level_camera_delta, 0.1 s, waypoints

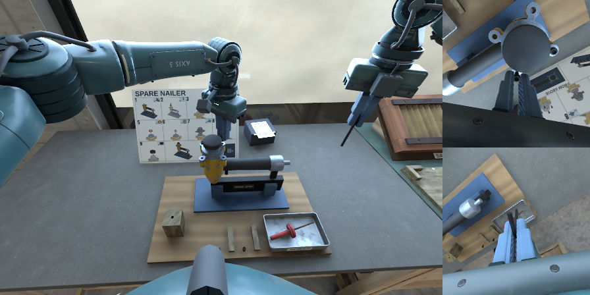R 304 239 355, -1 100 0, 94 1 -34, 4. L 6 332 420, 1 100 0, -74 1 68, 9. Base. Head -3 42. Camera 593, 0 67 74, 100 0 0

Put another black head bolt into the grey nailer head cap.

R500501500500500500496 L500503499500500500497 B500500500 E499500
